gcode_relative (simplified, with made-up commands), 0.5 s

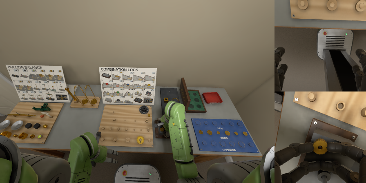R 362 -169 70, 0 0 -100, 93 37 0, 19, tips 19 -17 130, 18 18 130, -18 6 130, -18 -6 130. L 187 187 121, 0 0 -100, 0 -100 0, 126, tips 18 74 147, 18 -74 147, -18 -74 147, -18 74 147. Base. Camera 104 1 797, 61 2 -79, 2 -100 0

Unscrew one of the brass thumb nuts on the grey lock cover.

T1 G91 G1 X10.0 Y15.3 Z0.3 A0.0 B0.2 C63.5 S4.3
T2 G91 G1 X0.3 Y0.0 Z-0.1
